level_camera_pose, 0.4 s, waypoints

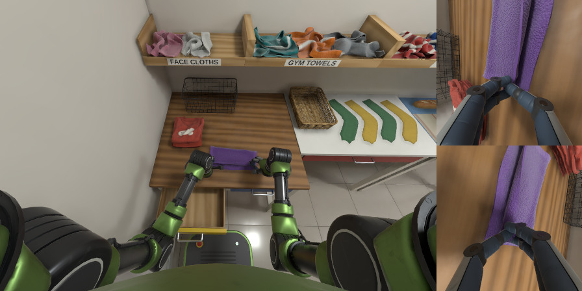R 193 830 410, -38 75 54, -26 -65 72, 0, tips 0 -3 144, 12 1 146, -12 5 147. L -39 829 423, 16 73 67, -1 68 -73, 0, tips 0 1 144, 12 -5 148, -12 -3 145. Base. Head 0 57. Camera 1639, 0 84 54, 100 0 0
R548708352462575554474435572000t500500500i500500500m500500500 L490707356516573567499568427000t500500500i500500500m500500500 B500500500 E500500

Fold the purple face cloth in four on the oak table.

R548707353462575554474435572000t500527481i500478487m500476487 L490707356516573567499568426000t500490494i500514493m500506498
